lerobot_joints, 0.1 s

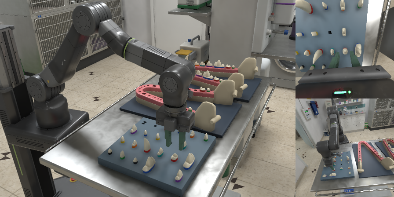R joints 8 52 52 0 76 89, 689 -159 946, -1 1 -100, 99 -13 -1, 33. Torso joints 428. Base. Camera 907 -880 1494, -35 82 -45, 93 37 -5
{"j1.pos": 8.5, "j2.pos": 52.2, "j3.pos": 52.5, "j4.pos": 0.2, "j5.pos": 75.5, "j6.pos": 88.9, "grip.pos": 30, "t1.pos": 428.3, "forward.pos": 0.0, "left.pos": 0.0, "turn_left.pos": 0.0}

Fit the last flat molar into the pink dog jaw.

{"j1.pos": 9.1, "j2.pos": 52.5, "j3.pos": 52.9, "j4.pos": -0.1, "j5.pos": 74.3, "j6.pos": 90.3, "grip.pos": 30, "t1.pos": 428.3, "forward.pos": 0.0, "left.pos": 0.0, "turn_left.pos": 0.0}
